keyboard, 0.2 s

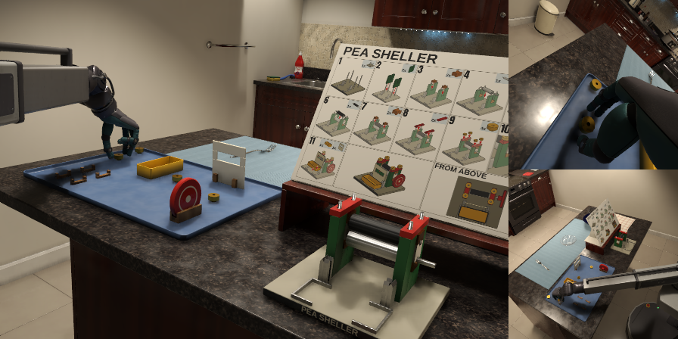R -351 355 1256, -2 100 0, 57 1 82, 40, tips 15 20 122, 24 75 123, 6 75 123, -8 31 78, -18 32 70. Base. Camera 381, 2 29 96, 100 -7 0

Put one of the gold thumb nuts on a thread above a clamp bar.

> f5
